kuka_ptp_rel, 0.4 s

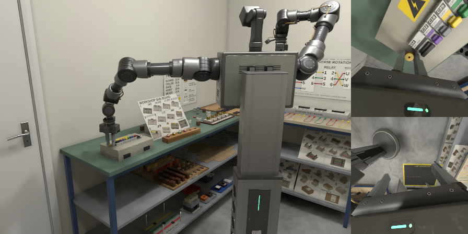R joints -29 147 61 115 -77 47 100, 418 -259 532, 0 0 -100, 90 -44 0, 110. L joints 52 96 -103 72 -41 17 -122, 172 786 86, 0 1 -100, -27 -96 -1, 24. Torso joints 899. Base. Camera -1313 386 635, 97 1 -25, 1 -100 -1

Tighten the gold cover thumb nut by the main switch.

R: PTP_REL {A1 -0.01, A2 -0.01, A3 0.03, A4 0.05, A5 0.02, A6 -0.02, A7 0.06}
L: PTP_REL {A1 0.60, A2 -0.07, A3 -0.57, A4 -0.25, A5 -0.13, A6 0.32, A7 -6.75}
L: GRIP(0.2)
